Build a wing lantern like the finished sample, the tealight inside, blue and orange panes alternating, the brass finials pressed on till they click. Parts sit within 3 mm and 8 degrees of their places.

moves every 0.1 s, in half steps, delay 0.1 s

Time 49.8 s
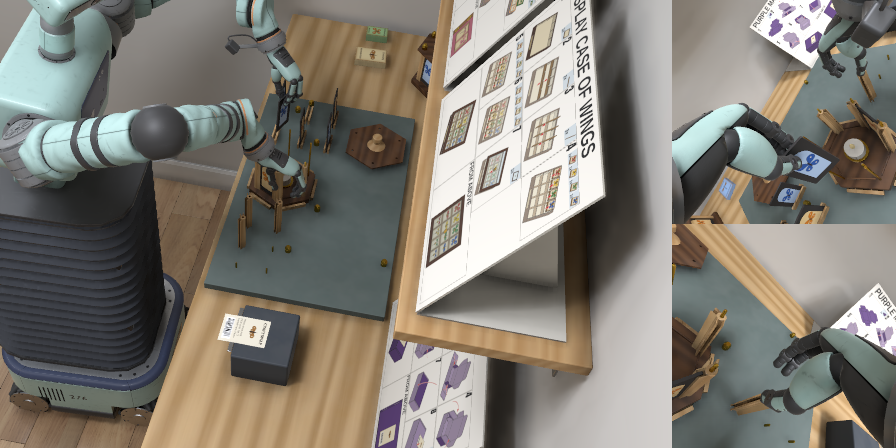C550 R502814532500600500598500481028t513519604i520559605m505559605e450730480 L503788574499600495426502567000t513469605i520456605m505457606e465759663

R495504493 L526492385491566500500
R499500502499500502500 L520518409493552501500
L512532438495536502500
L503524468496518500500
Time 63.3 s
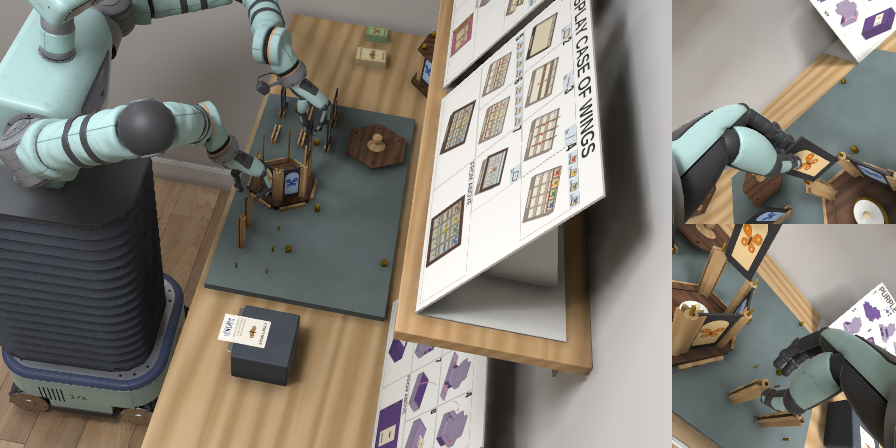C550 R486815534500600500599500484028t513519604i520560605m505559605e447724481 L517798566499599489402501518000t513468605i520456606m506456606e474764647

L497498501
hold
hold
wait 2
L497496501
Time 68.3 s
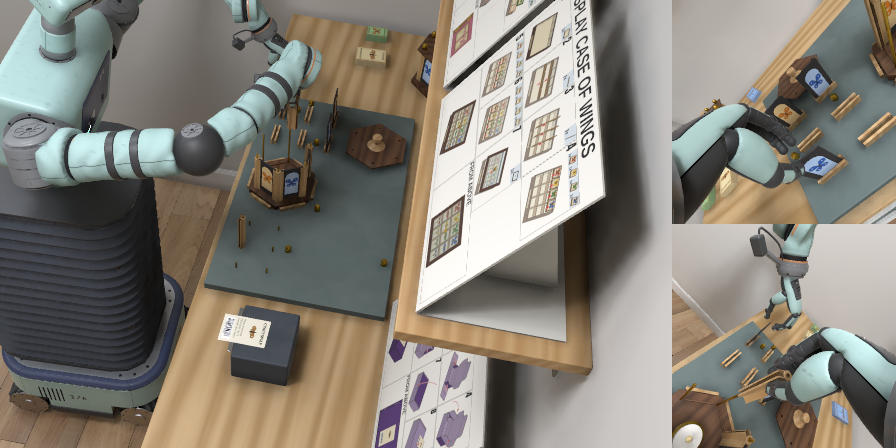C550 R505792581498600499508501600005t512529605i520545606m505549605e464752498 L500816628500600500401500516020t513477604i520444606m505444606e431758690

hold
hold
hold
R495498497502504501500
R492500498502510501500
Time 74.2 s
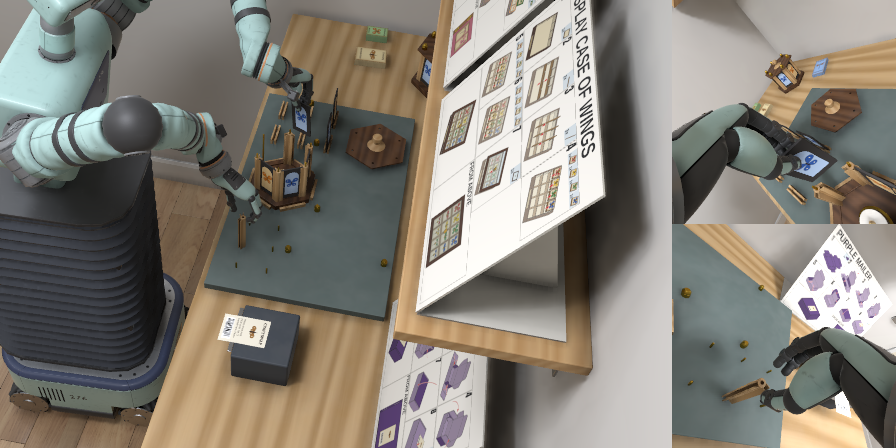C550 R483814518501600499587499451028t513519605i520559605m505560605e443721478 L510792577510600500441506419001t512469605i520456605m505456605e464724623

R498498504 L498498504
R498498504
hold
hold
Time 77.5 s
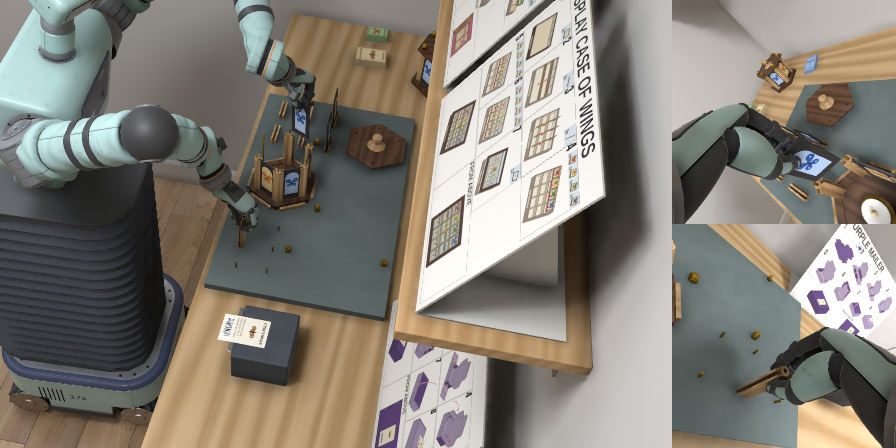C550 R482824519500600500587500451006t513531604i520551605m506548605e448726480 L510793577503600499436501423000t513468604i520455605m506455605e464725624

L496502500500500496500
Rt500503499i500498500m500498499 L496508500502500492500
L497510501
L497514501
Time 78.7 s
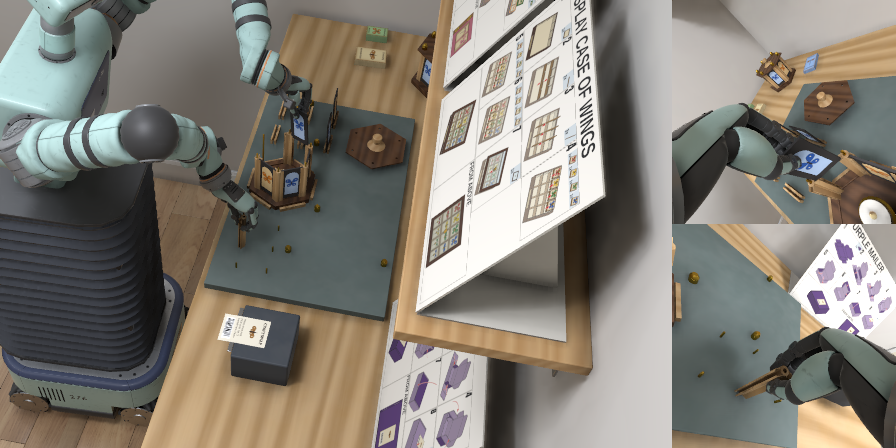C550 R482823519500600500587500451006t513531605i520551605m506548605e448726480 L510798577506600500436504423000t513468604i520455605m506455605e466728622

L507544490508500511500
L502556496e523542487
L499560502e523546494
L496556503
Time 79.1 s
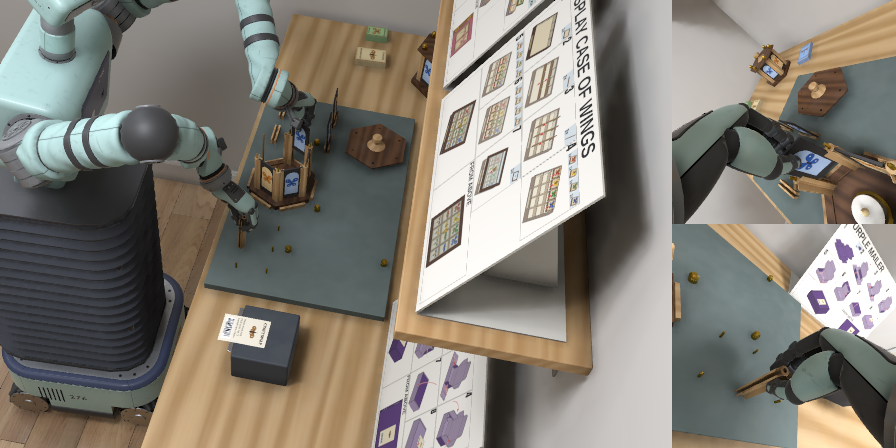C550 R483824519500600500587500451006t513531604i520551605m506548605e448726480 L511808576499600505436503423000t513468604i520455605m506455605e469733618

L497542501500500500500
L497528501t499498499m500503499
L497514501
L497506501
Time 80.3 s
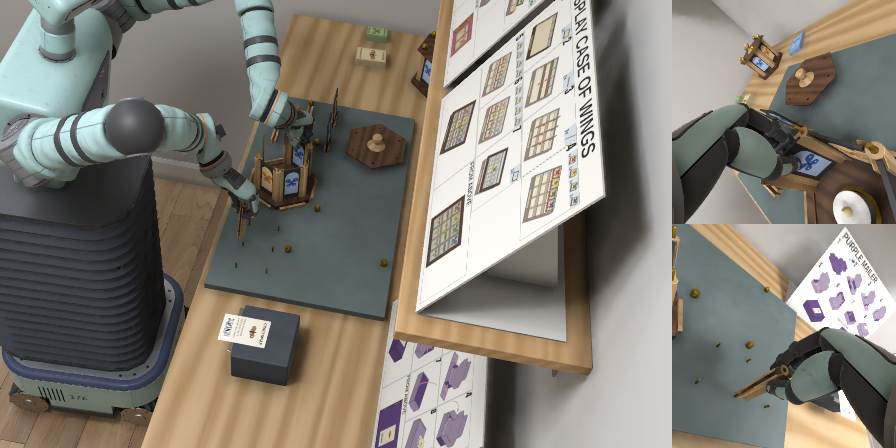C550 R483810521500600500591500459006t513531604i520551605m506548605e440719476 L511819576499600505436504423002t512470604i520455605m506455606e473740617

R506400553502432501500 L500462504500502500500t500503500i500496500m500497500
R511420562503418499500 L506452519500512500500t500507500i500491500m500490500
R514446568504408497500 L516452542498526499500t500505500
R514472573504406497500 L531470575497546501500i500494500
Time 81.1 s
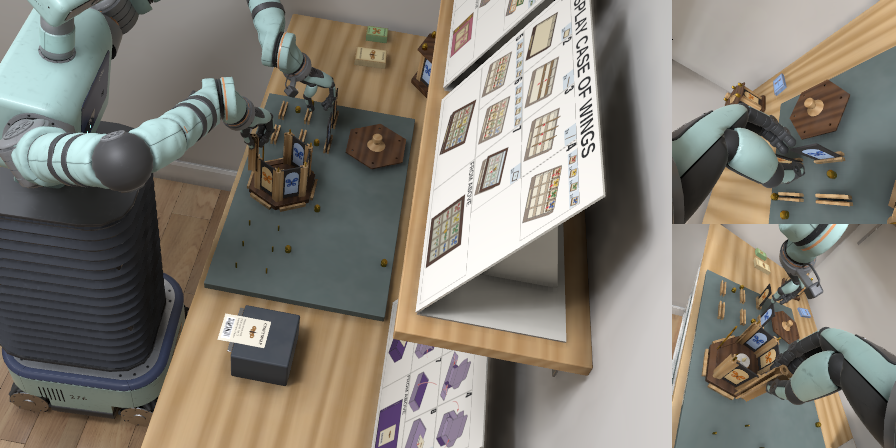C550 R488791550499600501562500578006t513531604i520551605m506548605e443731466 L524809603501600502403501474020t512477604i520445605m506444606e463745659

R511500571506406501500 L544512606496568503500
R511500571506406501500 L535522584496554500500
R512502569504406502500 L524528558496536498500
R509502565504412502500e560578606 L510520528498518499500
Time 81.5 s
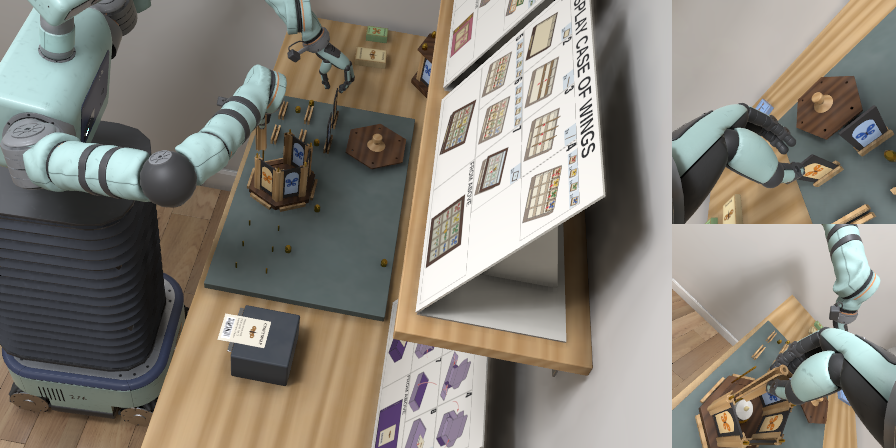C550 R491791566497600501496498600006t513531604i520551605m506548605e459749479 L532814622500600500401500514020t512477604i520445605m506444606e454753674

R505500559504422500500e548576612 L501508507
R501500541503444499500e529560592
R500500522500466500500e513538565
R498500508500484500500e506522537
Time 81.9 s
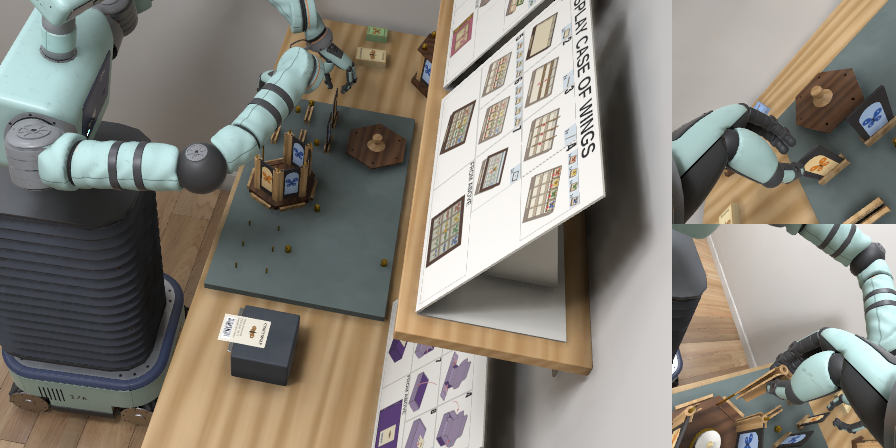C550 R493792576495600501453496588006t513531604i520551605m506548605e466762498 L532816623500600500401501516020t512477604i520445605m506444606e453753675

R497502501e502516514
hold
hold
hold
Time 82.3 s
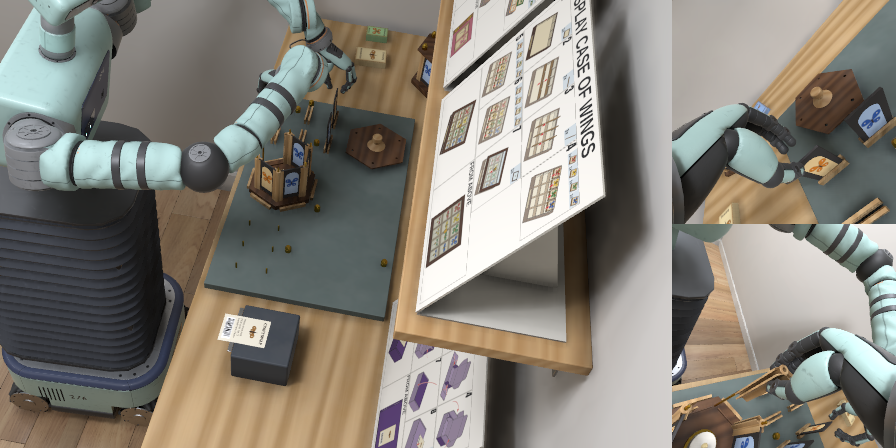C550 R493792576495600501451496587006t513531604i520551605m506548605e466763499 L532816623500600500401500516020t512477604i520445605m506444606e454753675

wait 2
L497496496
R496496495 L496494495
hold
L497496496
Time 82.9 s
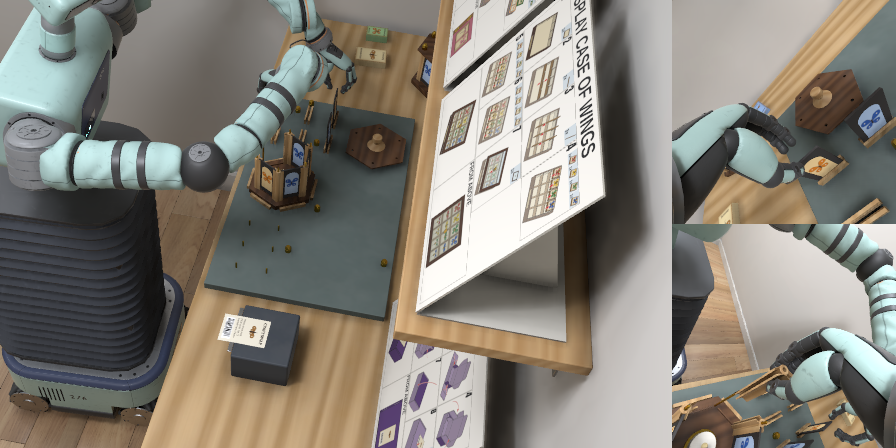C550 R493792576495600501451496587006t513531604i520551605m506548605e466763499 L532816623500600500401500516020t512477604i520445605m506444606e454753674

hold
hold
R494498499499500502500
R491498500498502504500e500512504
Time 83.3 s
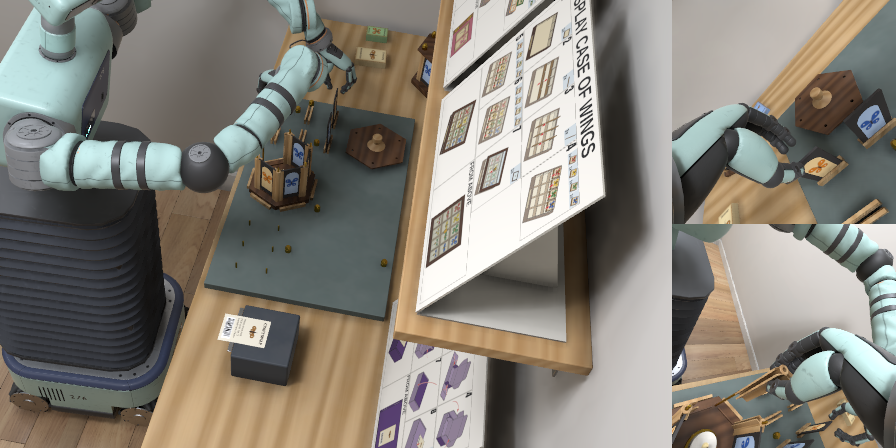C550 R492792576494600501451496587006t513531604i520551605m506548605e466763499 L532816623500600500401500516020t512477604i520445605m506444606e454753674

R491500500e502518505
R495504497e502518505
R497506496
R496506498
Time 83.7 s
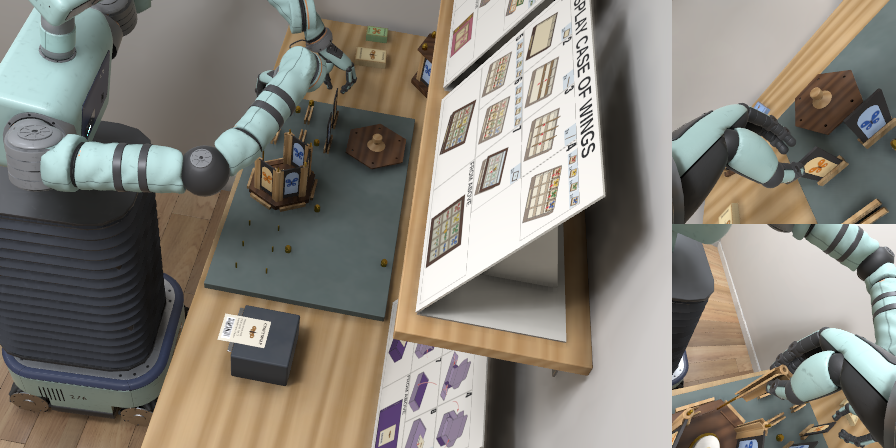C550 R492793576493600500452496588006t513531604i520551605m506548605e466766499 L532816623500600500401501516020t512477604i520445605m506444606e454753674

R496506498
R499504497
R499502497
hold
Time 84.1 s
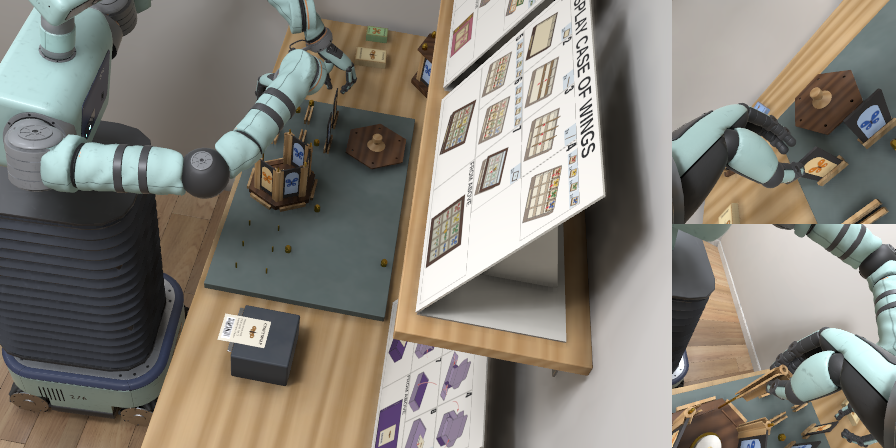C550 R492795576493600500452496588006t513531604i520551605m506548605e466767499 L532816623500600500401500516020t512477604i520445605m506444606e454753674

hold
R496496498
R496500498 L498498499t500497500i500502500m499504499
R496514498 L498506499502498501500t500495500i500504500m499506499
R496532498 L501516498i500504500
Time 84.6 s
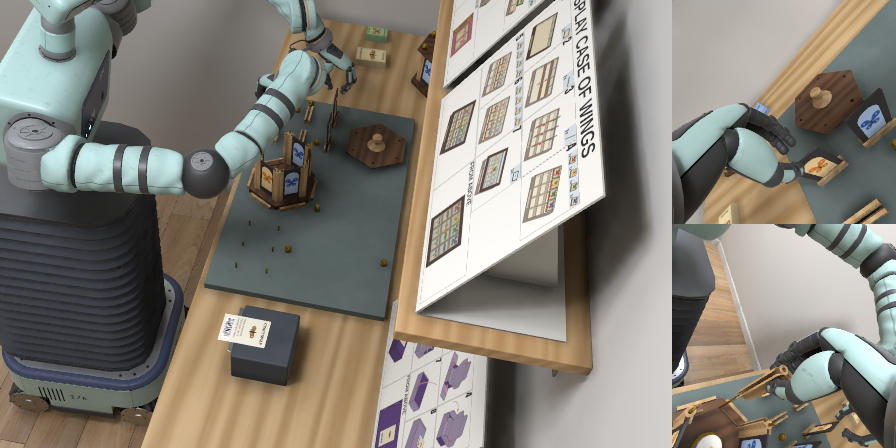C550 R492797576493600500452496588006t513531604i520551605m506548605e466768499 L532816623500600500401500516015t512475604i520446605m505447605e454754674

R496552498 L501524498t500495500i500505500m500504500
R496568498 L500528500t500496500i500505500m500504500
R496572498 L498524499t500496500i500505500m500504500
R496570498 L496514498500498500500t500496500i500505500m500504500
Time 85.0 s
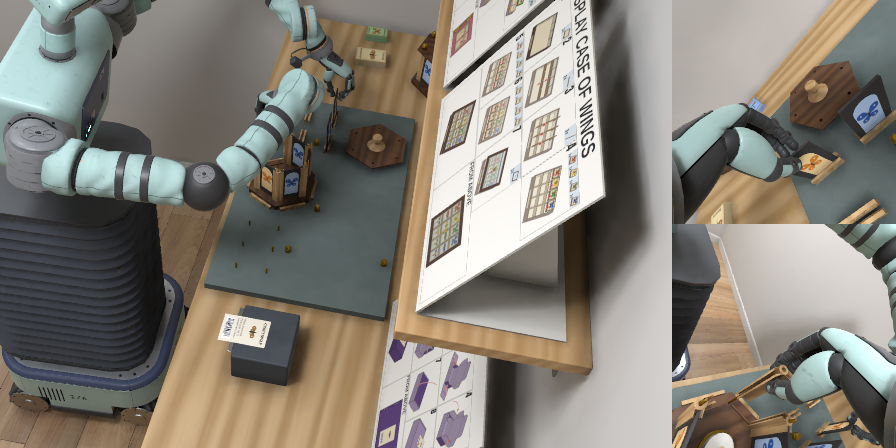C550 R491811576493600501452496588006t513531604i520551605m506548605e466778498 L533823623500600500401500516004t512469604i520452605m505453605e455756674

R497552496 L496504498t500496500i500505500m500504500
R497532496 Lt500495500i500505500m500504500
R496518498 Lt501497499i499501499m500500499
R496508498 Li499500499
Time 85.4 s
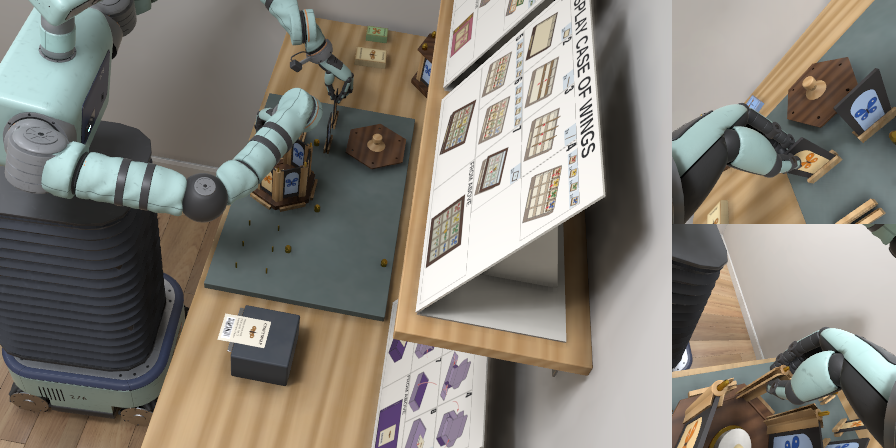C550 R491820576493600501452496588006t513531604i520551605m506548605e465783498 L532824623500600500401500515000t512468605i521455606m505455605e456757673

Li499501498m500500499
Li500499499
hold
hold
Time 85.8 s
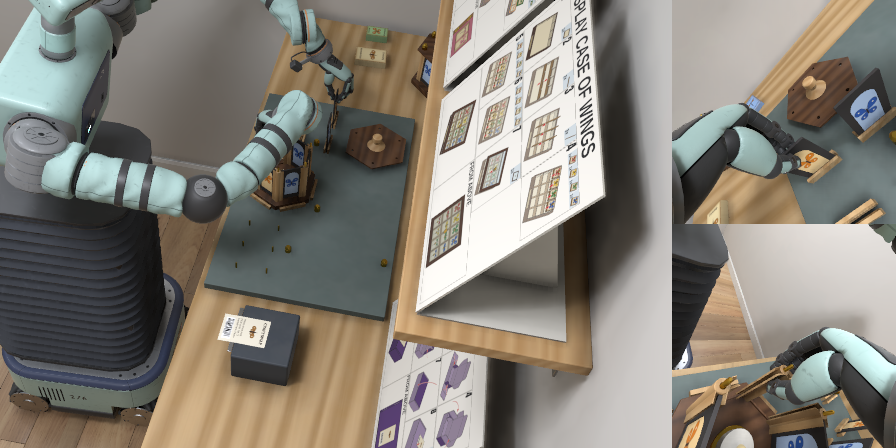C550 R491820576493600501452496588006t513531604i520551605m506548605e465784498 L532824623500600500401500515001t513468605i520455605m505454605e456757673

R496498498t501502500m500499500
R498500499t500501500i500499500 L496494498
Rt500499500i500501500m500501500 L496478498
R497494496i500502500m500502500 L496458495500502500500
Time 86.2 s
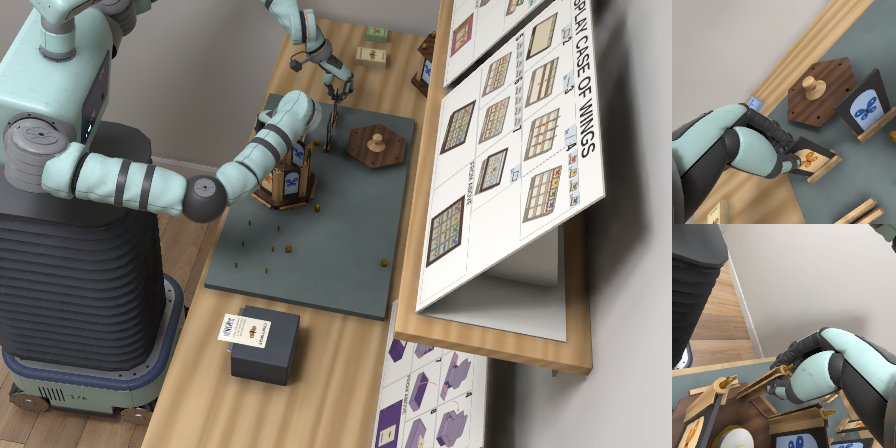C550 R492821576493600501452496588007t513530605i520551606m506548605e465784498 L532822623500600500401500515001t513467604i520454605m505454605e455756674

R497476496t500498500i500503500m500503500 L483430480500512500500
R496458498t500497500i500503500m500503500 L467406458498526499500
R498444495500504500500t500493500i500505500m500506500 L444394430496546500500
R507440486498514499500t500493500i500505500m500507500 L425396405494562499500t499498500i500502500e488466498
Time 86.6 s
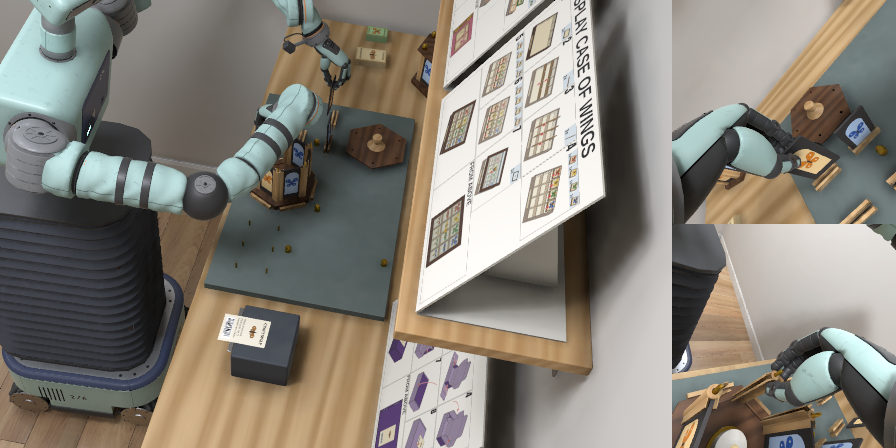C550 R492813576493600501453496588014t512527605i520555606m506552605e465779498 L526804614500600499406501534001t513467604i520454605m505454605e451750675

R531458462499542497500t500494500i500503500e496470451 L418414392493568501500e498474490
R553482437499572497500 L417438390492570503500e514488482
R568494416497594496500 L417464390492572503500t500497499i500502499m500502500
R576498409497606494500 L421488396492568503500
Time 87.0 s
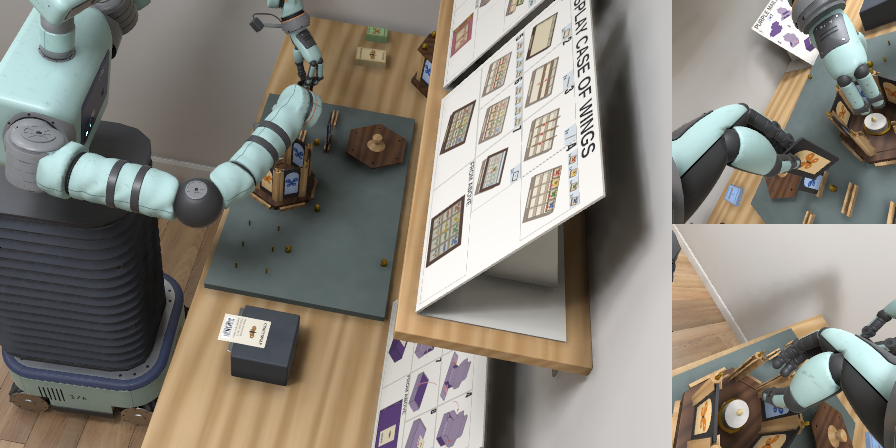C550 R503808564496600501501499600024t512521605i520558606m506558605e463774482 L508791591499600494435504576000t512467605i520455606m505454605e453746673

R579502408497608494500 L438502420494552503500
R574512414496602495500 L457508448495536504500
R556538435496580498500 L477508475496520503500
R538562457497554496500
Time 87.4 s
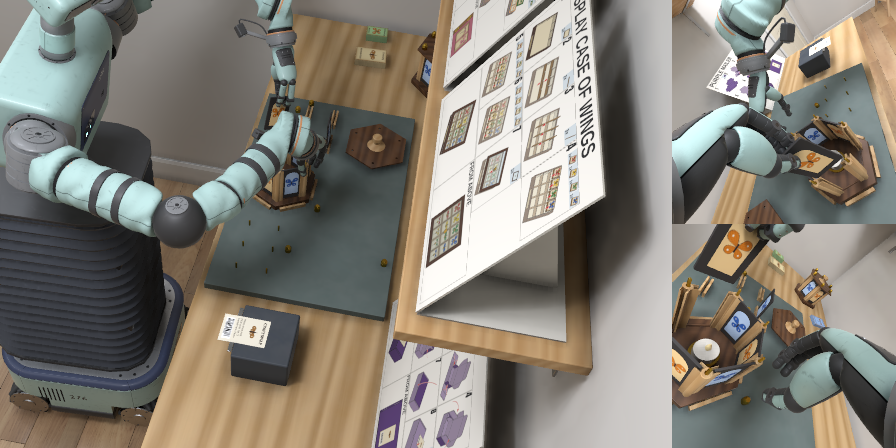C550 R519812546499600501568500574024t512521605i520558606m506558605e458768470 L499792579495600492460505591000t512468605i520455605m505454605e458749668

R518562478497528496500 L498500499
R504546493
R498524499 L496498498
hold
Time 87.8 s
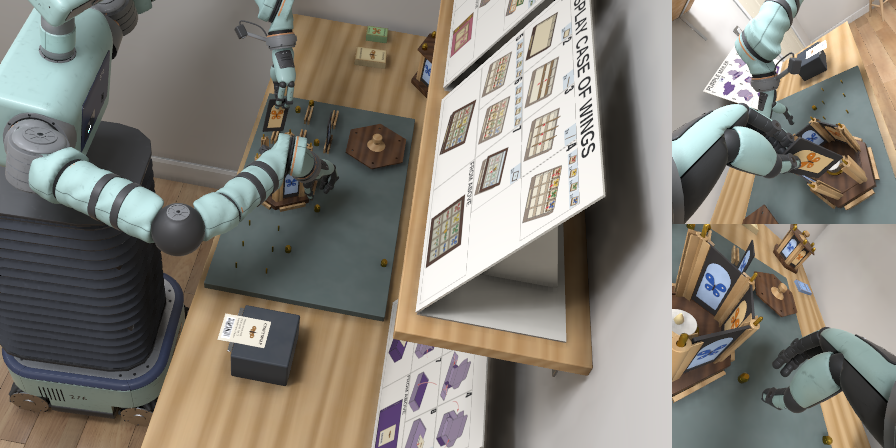C550 R521823543500600500576500565024t512521605i520558606m506558605e458773470 L499792579495599492460506592000t512468605i520455605m505454605e458749668

R496498500500500500500
hold
hold
hold
R500498500
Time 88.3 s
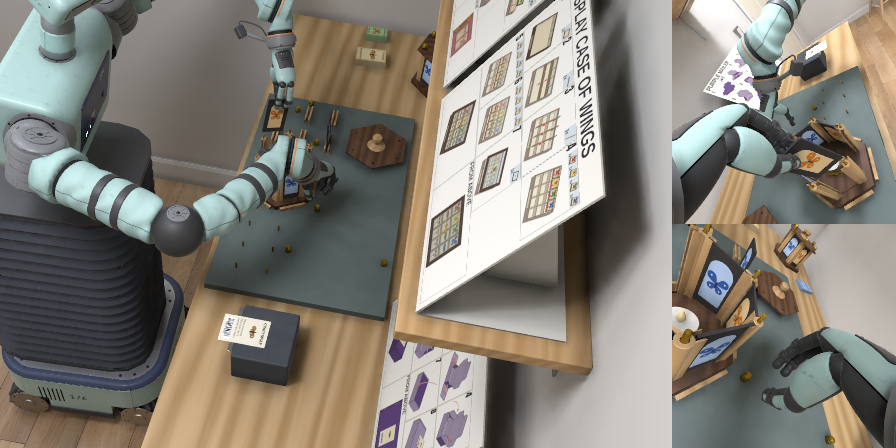C550 R521823543500600500576500565024t512521605i520558606m506558605e458773470 L499792579494599491460506591000t512468605i520455605m505454605e458749668

L497498501
hold
hold
hold
L501496498505500494500
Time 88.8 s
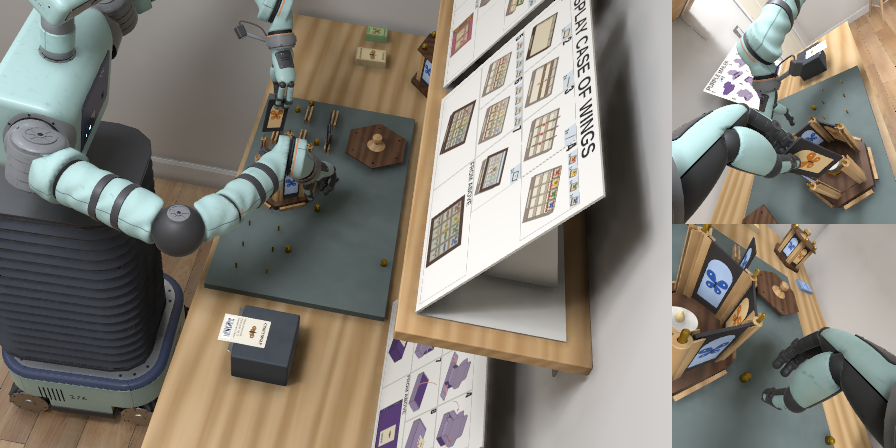C550 R522823543500600500576500565024t512521605i520558606m506558605e458773470 L499793579494599491460506591000t512468605i520455605m505454605e458749669

L502496496510500489500t501497499m500502499
L500500496509500491500
L499506497505500494500
L498512499
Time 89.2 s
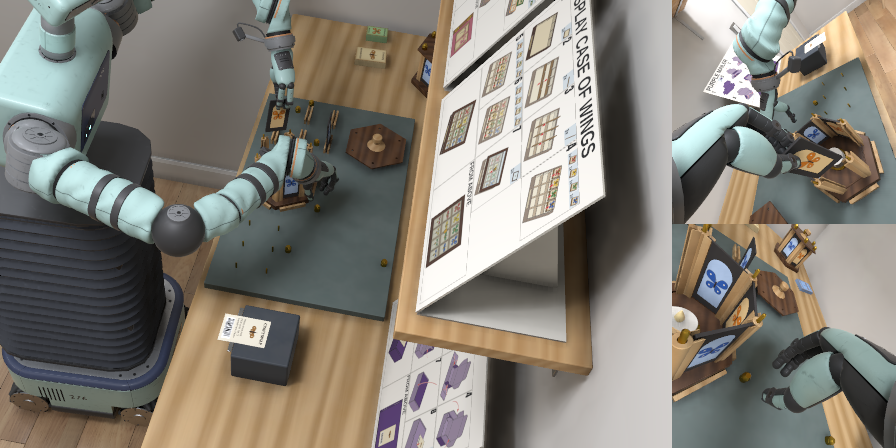C550 R522823543500600500576500565024t512521605i520558606m506558605e458773470 L500793578500600497460503592000t513468605i520455605m506455605e459748667

L497514501
L501516503
L504516502
L502510501
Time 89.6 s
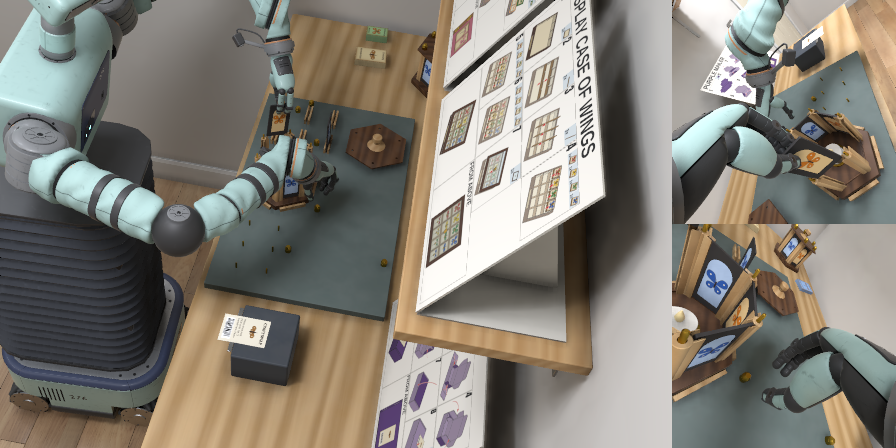C550 R522823543500600500576500565024t512521605i520558606m506558605e458773470 L500797579501600497460503592000t513468605i520455605m506455605e459750667

hold
hold
hold
L489510494506504489500
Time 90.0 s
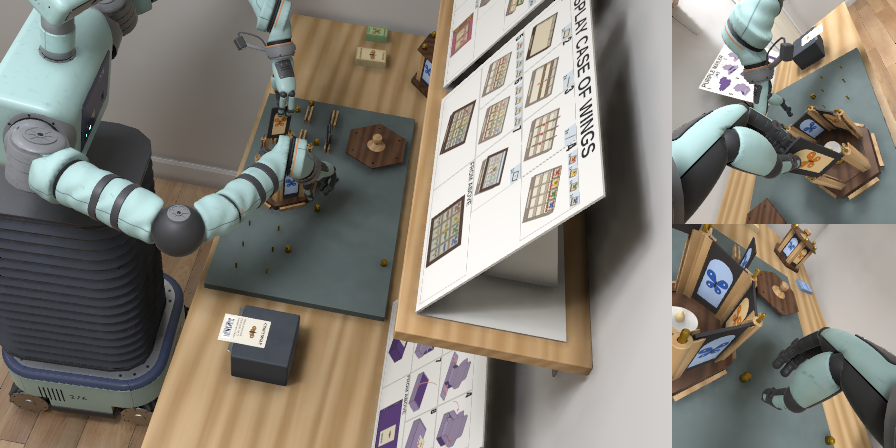C550 R522823543500600500576500565024t512521605i520558606m506558605e458773470 L500798579501600497460503592000t513468605i520455605m506455605e459750667

L481526493507506481500
L485542494506504485500e505508498
L492556498
L496560498
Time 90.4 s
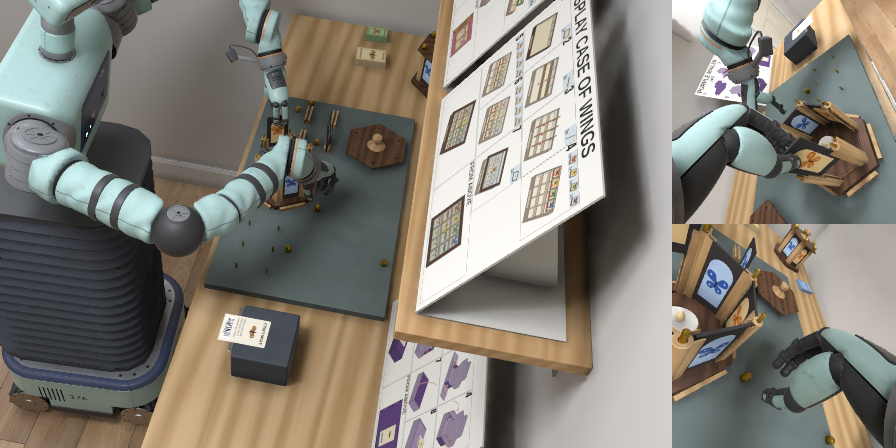C550 R521823543500600500576500565024t512521605i520558606m506558605e458773470 L498808578511599501463503593000t513468605i520455605m506455605e460752667

L498558499
L497544501
L496526500
L496512498
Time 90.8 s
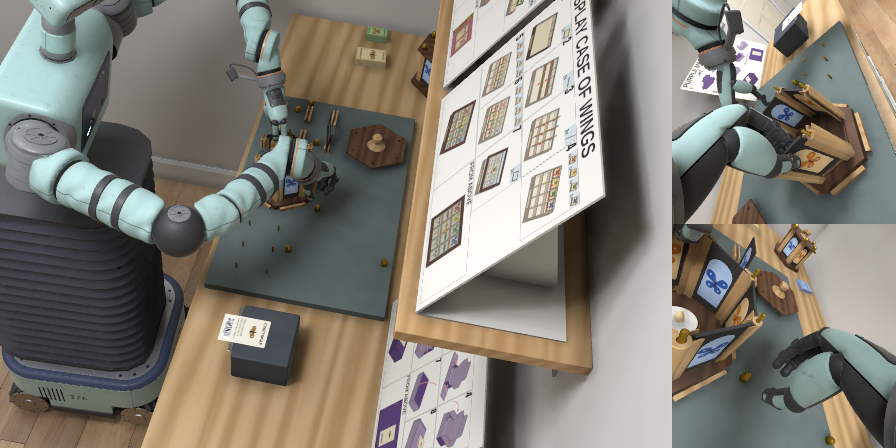C550 R522823543500600500576500565024t512521605i520558606m506558605e458773470 L498818578510599501463503593000t513468605i521455605m506455605e462757667

L498506499
hold
hold
hold
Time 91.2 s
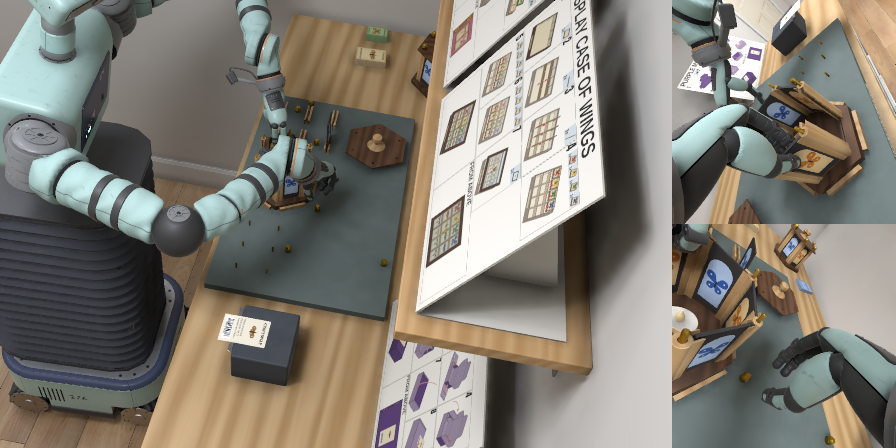C550 R522823543500600500576500565024t512521605i520558606m506558605e458773470 L498819578510599501463502593000t513468605i520455605m506455605e462758666

Lt501498500i500501500m500501500
L498498499t500499500i500501500m500501500
Lt500501500i500499500m500499500
L496494500t500502500i500498500m500498500
L496482500t500503500i500497500m500497500
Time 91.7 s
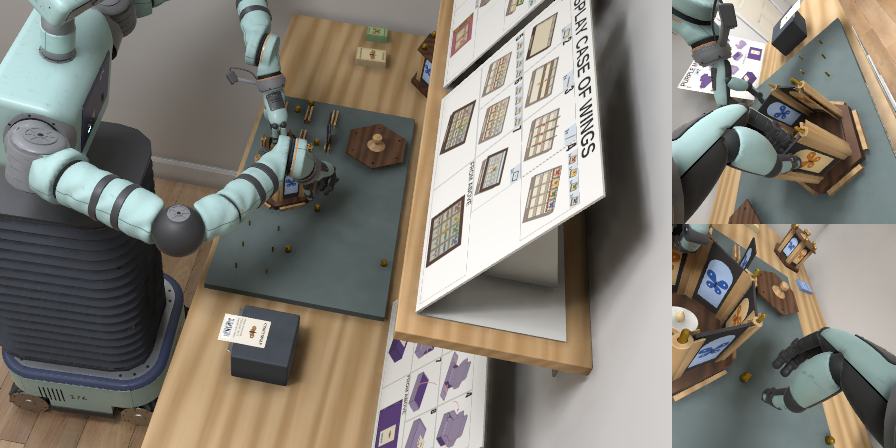C550 R522823543500600500576500565024t512521605i520558606m506558605e458773470 L499819578510599501463503593001t513468605i521455605m506454606e462758666

L499468502498496499500t500503500i500496500m500497500
L514450512500482500500t500508500i500491500m500492500
L534440526499466502500t500506500
L561454547497440505500m500494500
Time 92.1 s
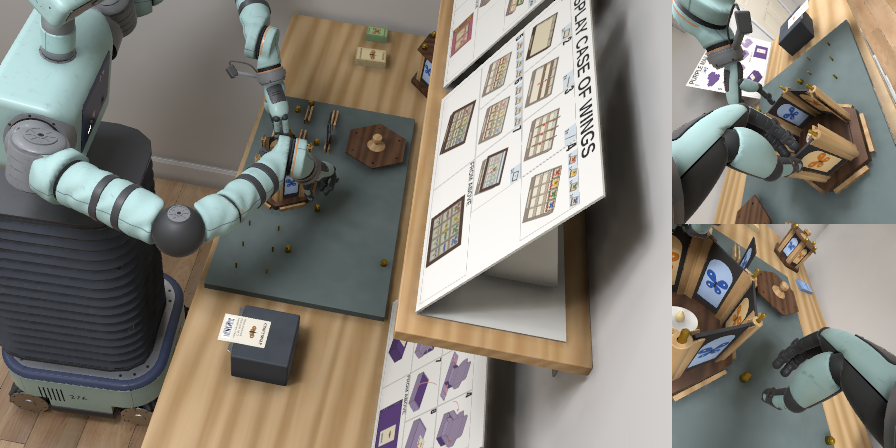C550 R522823543500600500576500565024t512521605i520558606m506558605e458773470 L501811580510599502455503589013t513474605i521448605m506448605e460753668

L584478564495416509500i499498500
L594508571494404508500e509492487
L592532570495406506500
L573536556496428503500
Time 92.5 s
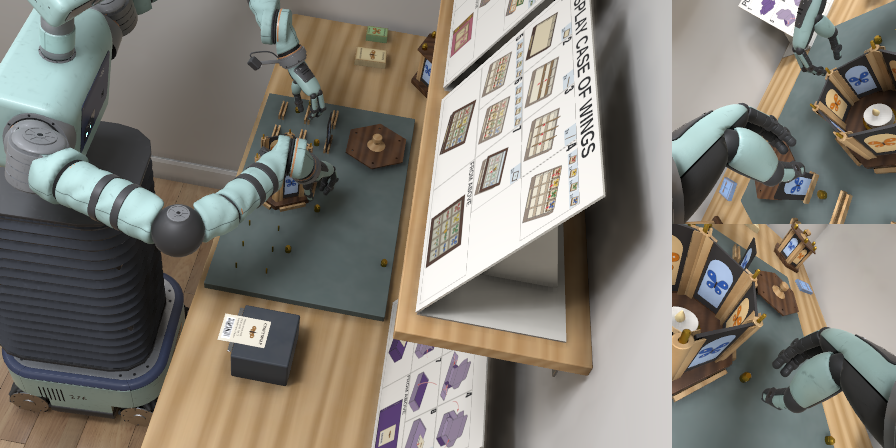C550 R522823543500600500576500565024t512521605i520558606m506558605e458773470 L519809594502600501411501545020t513476605i520445605m506444605e460751666

L546530537497452501500
L520518517498474499500
L504508505
hold
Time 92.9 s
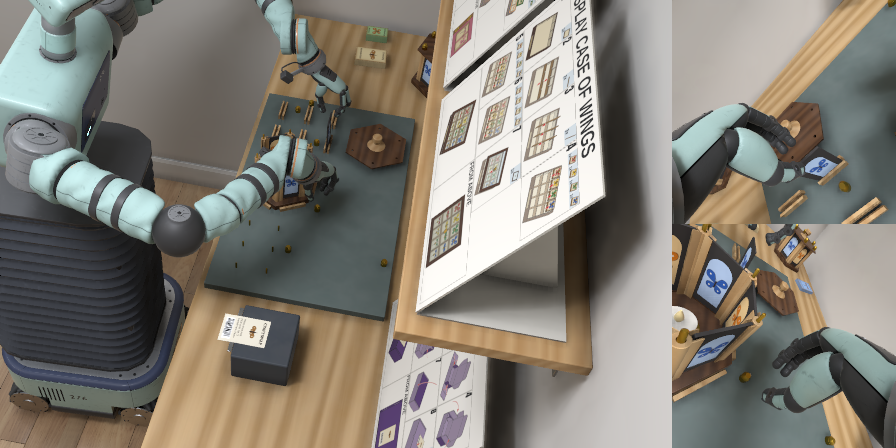C550 R522823543500600500576500565024t512521605i520558606m506558605e458773470 L528815601500600499401500516020t513477605i520445605m506444605e462753664

hold
hold
L499508497t500493500i500505500m500506500
L499518497
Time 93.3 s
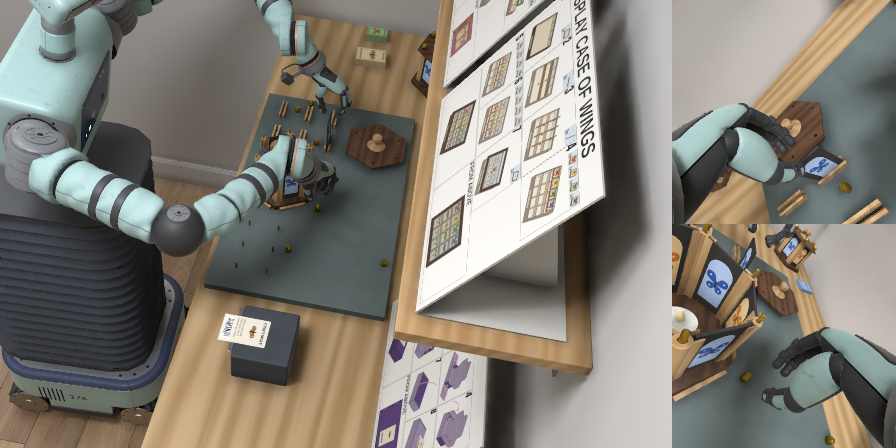C550 R522823543500600500576500565024t512521605i520558606m506558605e458773470 L528816601500600499401500516019t513476605i520445605m506444605e463753664

L499526497503500499500t500493500i500505500m500506500
L499528497t500493500i500506500m500506500
L498522499t500494500i500505500m500506500
L496514500t500494500i500506500m500506500
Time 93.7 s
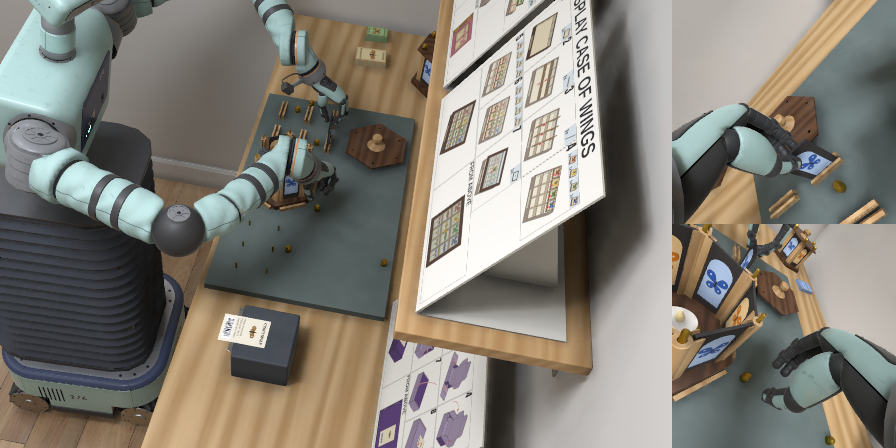C550 R522823543500600500576500565024t512521605i520558606m506558605e458773470 L529823601500600501401500516002t513467605i520453606m506453606e464757663

L496506500t500497499i500505500m500502499
Lt500495498i500501499m499502498
L498498499t501495498
hold
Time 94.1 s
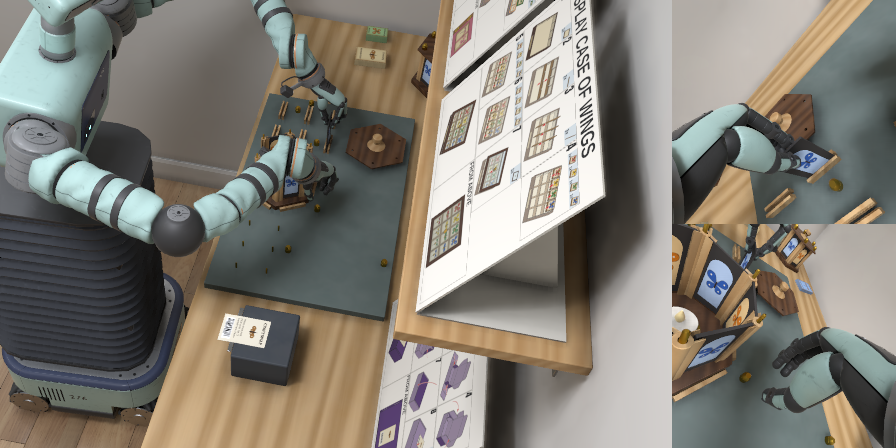C550 R521823543500600500576500565024t512521605i520558606m506558605e458773470 L528824601500600501401500516000t512466605i520454606m505454605e464758663

hold
hold
L498478499
L495456497
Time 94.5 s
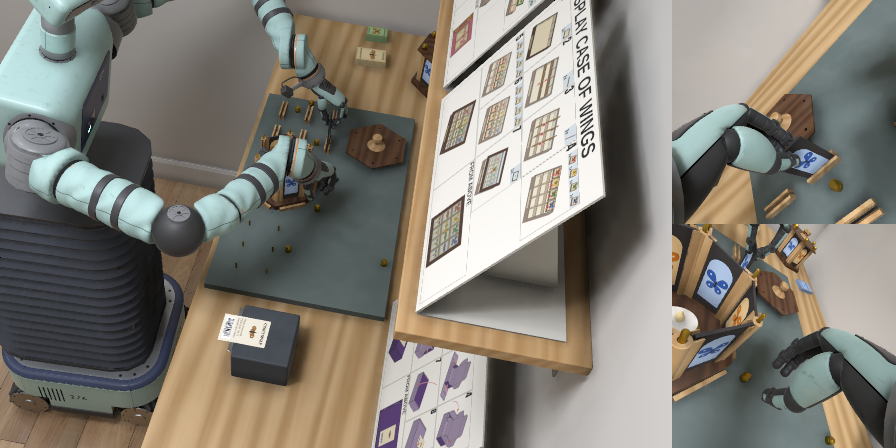C550 R522823543500600500576500565024t512521605i520558606m506558605e458773470 L529822601500600501401500516000t513466605i520453605m505454605e464757663

L481430485498500499500
Re501502503 L463406472496500498500e488450498
L437394452496498498500
L417394434496498498500
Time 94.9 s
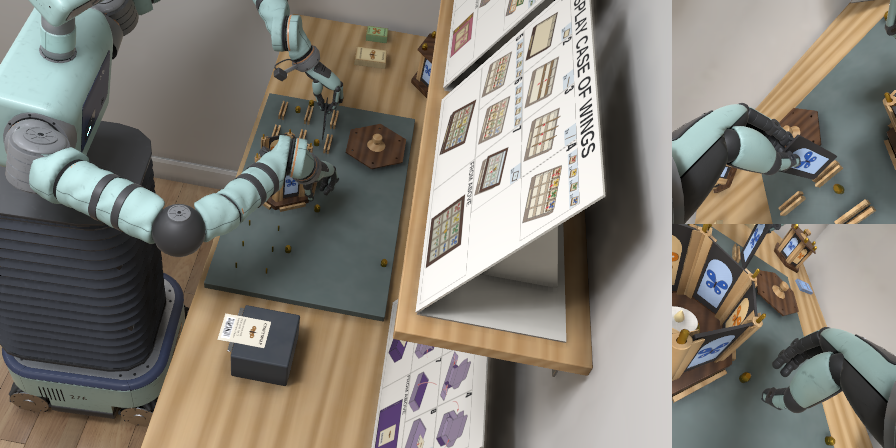C550 R522823543500600500576500565024t512521605i520558606m506558605e458773470 L521804594502600498401502515000t513466605i520453605m505454605e461747663

L406408424494498499500
L404426423494496499500
L404456423494496499500t500496499i499503499m500502500
L409486428494498499500
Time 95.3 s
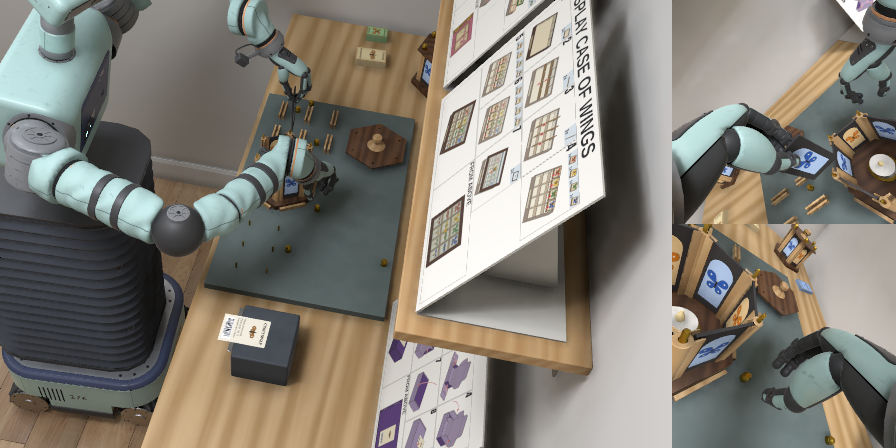C550 R521823543500600500576500565024t512521605i520558606m506558605e458773470 L503789580504600494401505513000t513466605i520453605m505454605e460737659

L427508444496500500500
L451520464496500500500
L475516483
L492506494500500500500
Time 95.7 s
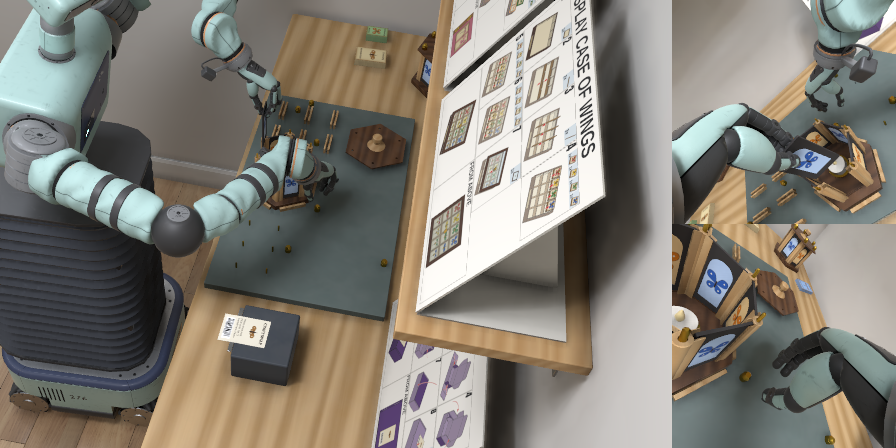C550 R522823543500600500576500565024t512521605i520558606m506558605e458773470 L490792569505599491401506512000t512466605i520453605m505454606e462732649

hold
L497498501
hold
hold
L496496500505506503500
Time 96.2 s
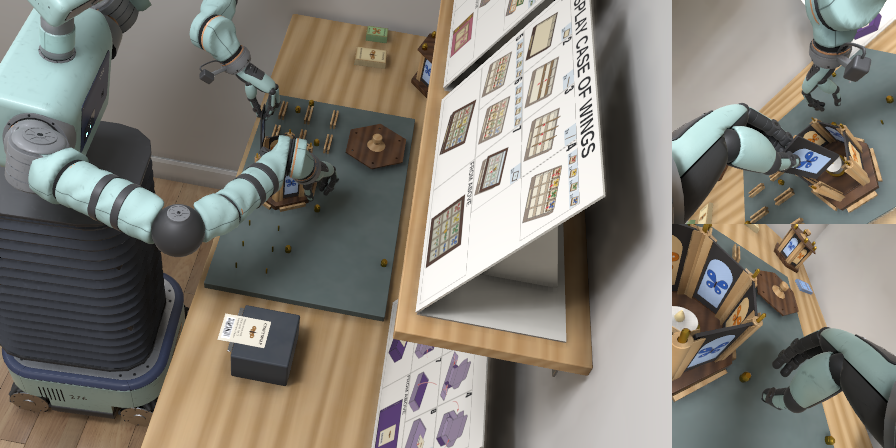C550 R521823543500600500576500565024t512521605i520558606m506558605e458773470 L490792569505599491401506512000t512466605i520453605m505454606e463732649

L496498500511512506500
L496502498509510505500
L496508498505506503500
L496512500
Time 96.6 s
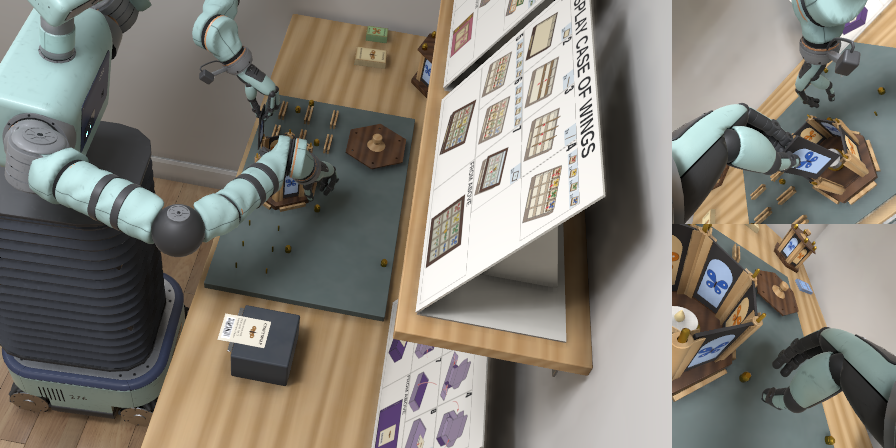C550 R522823543500600500576500565024t512521605i520558606m506558605e458773470 L489794569501600497402502519000t512466605i520453605m505454606e463733648

L497514501
L498516504
L499516506
L499510506
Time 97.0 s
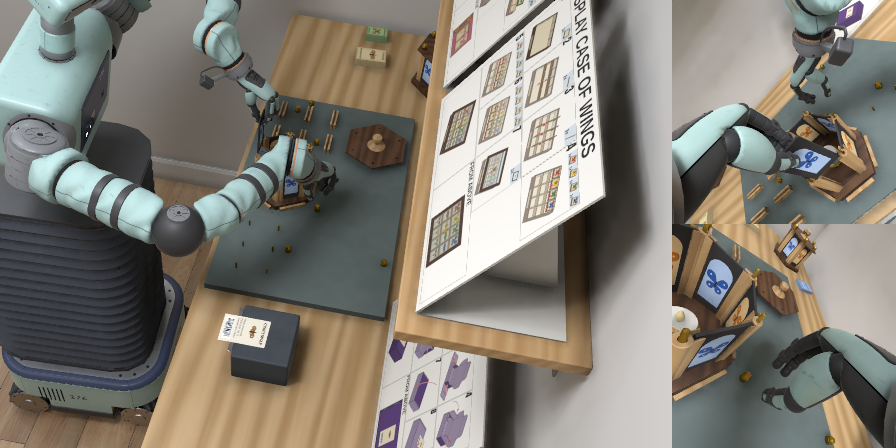C550 R522823543500600500576500565024t512521605i520558606m506558605e458773470 L489798570501600497402502519000t512466605i520453605m505454606e464735648

hold
R497496501
hold
L496498498503500499500
